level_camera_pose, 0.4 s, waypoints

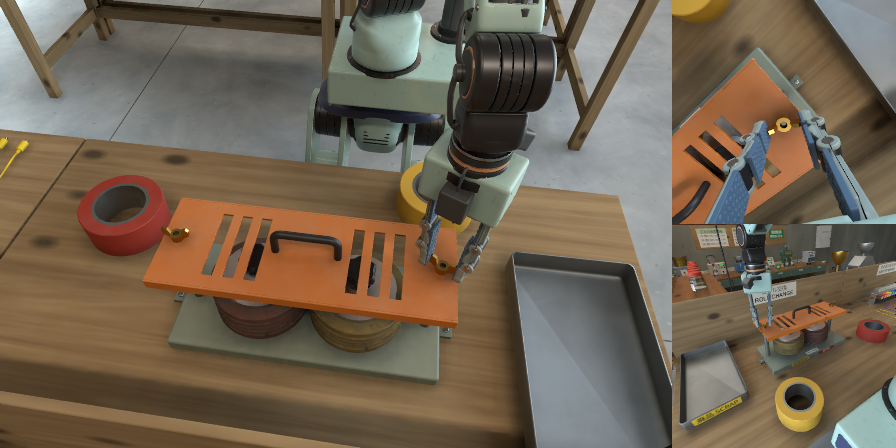R 150 521 368, 0 100 0, 83 0 -56, 38. Base. Camera 729, 1 77 63, 100 -1 0
R538630342500600500583500444038 B500500500

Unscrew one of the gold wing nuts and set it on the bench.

R537630342500600499593500536027
